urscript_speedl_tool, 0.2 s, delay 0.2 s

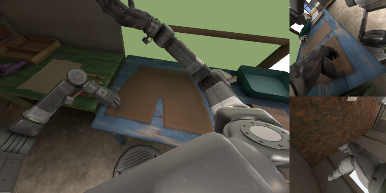R -98 74 457, -52 -75 41, -71 11 -70, 96, tips 15 -12 123, 21 106 124, 4 106 125, -13 107 122, -28 104 102. L -181 500 262, 0 100 0, -97 0 24, 52, tips 15 -14 124, 21 -80 126, 4 -81 125, -12 -82 121, -28 -83 109. Base. Head -22 52. Camera 1333, 2 83 56, 100 -3 0

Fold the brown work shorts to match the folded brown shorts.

speedl(in_tool([0.308, -0.320, 0.099, 1.26, 1.27, 0.67]), a=5) # right
rq_move(0) # right
set_thumb([0.000, 0.000, 0.000]) # right
set_index([0.000, 0.000, 0.000]) # right
set_middle([0.000, 0.000, 0.000]) # right
set_ring([0.000, 0.000, 0.000]) # right
set_little([0.000, 0.000, 0.000]) # right
speedl(in_tool([0.000, 0.000, 0.000, 0.00, 0.00, 0.00]), a=5) # left
rq_move(116) # left
set_thumb([0.000, 0.000, 0.000]) # left
set_index([0.000, 0.000, 0.000]) # left
set_middle([0.000, 0.000, 0.000]) # left
set_ring([0.000, 0.000, 0.000]) # left
set_little([0.000, 0.000, 0.000]) # left
set_base([0.000, 0.000, 0.00])
set_head([0.00, 0.00])
